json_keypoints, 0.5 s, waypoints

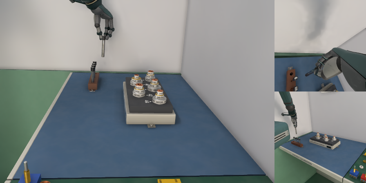R 666 231 201, 0 0 -100, 94 33 0, 9, tips 16 35 124, 24 60 125, 7 59 125. Camera 284 -807 356, 45 83 -34, 89 -46 5
{"arm": {"points": [666.1, 230.5, 321.3, 652.2, 225.8, 201.3, 679.8, 235.4, 201.3], "thumb": [15.5, 35.5, 124.3], "index": [23.7, 60.3, 125.5], "middle": [6.6, 59.1, 125.4]}}

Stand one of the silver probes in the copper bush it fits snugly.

{"arm": {"points": [761.7, 56.1, 326.2, 751.4, 55.8, 206.2, 771.4, 57.0, 206.2], "thumb": [15.4, 41.0, 122.6], "index": [22.9, 58.3, 124.3], "middle": [6.4, 56.0, 123.8]}}
